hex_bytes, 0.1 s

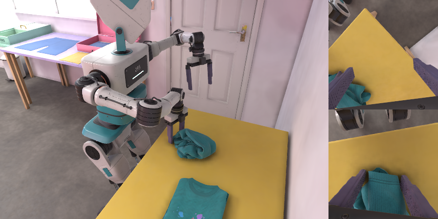R 52 799 971, 0 100 0, 69 0 72, 75. L 199 612 1209, 11 98 -18, 87 0 49, 128. Base. Camera 811, -1 54 84, 100 1 0

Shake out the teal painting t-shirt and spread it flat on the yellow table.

8008008008008008007FF800800800800800800000800800800
